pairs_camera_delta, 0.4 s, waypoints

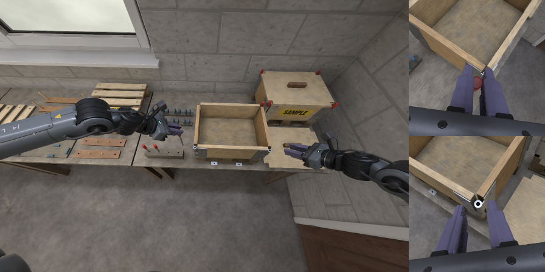R 374 58 593, -45 -15 88, 78 -56 30, 30. L -110 -25 581, 61 10 79, 41 81 -42, 15. Base. Head 6 62. Camera 868, 0 -47 -88

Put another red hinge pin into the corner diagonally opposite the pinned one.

R: position x=+0 y=+0 z=+0 | L: position x=+60 y=-7 z=-39 rotation rx=+0.0 ry=+3.0 rz=+5.8 grip=-15 | base forward=+0 left=+0 turn_left=+0.0 | head pan=+0.9 tilt=-0.1
